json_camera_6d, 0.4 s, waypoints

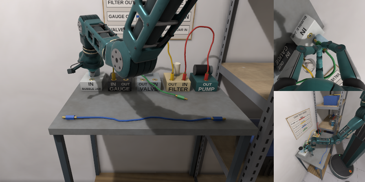R -203 -102 814, -26 20 95, -16 -97 16, 1, tips 0 0 146, 12 7 151, -11 6 152. Base. Camera 384, 0 -90 -45
{"arm": {"position": [-0.203, -0.102, 0.814], "rotation": [-0.954, 0.106, -0.282, -0.156, -0.975, 0.160], "gripper": 0.001, "thumb": [0.000, 0.000, 0.146], "index": [0.012, 0.007, 0.151], "middle": [-0.011, 0.006, 0.152]}, "base": [0.000, 0.000, 0.000]}

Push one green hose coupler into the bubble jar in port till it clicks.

{"arm": {"position": [-0.204, -0.094, 0.821], "rotation": [-0.933, 0.191, -0.305, -0.227, -0.970, 0.089], "gripper": 0.003, "thumb": [0.000, 0.006, 0.142], "index": [-0.009, -0.005, 0.136], "middle": [0.011, -0.007, 0.136]}, "base": [0.000, 0.000, 0.000]}
